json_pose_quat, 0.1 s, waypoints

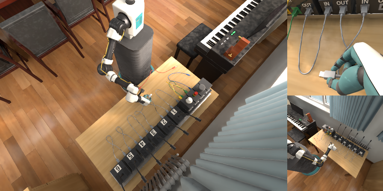R 458 -373 51, -9 73 -68, 93 -18 -31, 5, tips 15 32 124, 16 59 125, 7 44 68, -10 40 60, -21 39 54. Base. Camera 662 -733 1199, -21 28 -94, 81 59 0
{"arm": {"position": [0.458, -0.373, 0.051], "rotation": [0.350, -0.741, -0.538, -0.195], "gripper": 0.005, "thumb": [0.015, 0.032, 0.124], "index": [0.016, 0.059, 0.125], "middle": [0.007, 0.044, 0.068], "ring": [-0.010, 0.040, 0.060], "little": [-0.021, 0.039, 0.054]}, "base": [0.000, 0.000, 0.000]}

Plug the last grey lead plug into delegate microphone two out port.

{"arm": {"position": [0.479, -0.390, 0.059], "rotation": [0.300, -0.809, -0.436, -0.257], "gripper": 0.000, "thumb": [0.016, 0.045, 0.120], "index": [0.018, 0.046, 0.121], "middle": [0.007, 0.044, 0.065], "ring": [-0.010, 0.041, 0.058], "little": [-0.021, 0.040, 0.053]}, "base": [0.000, 0.000, 0.001]}
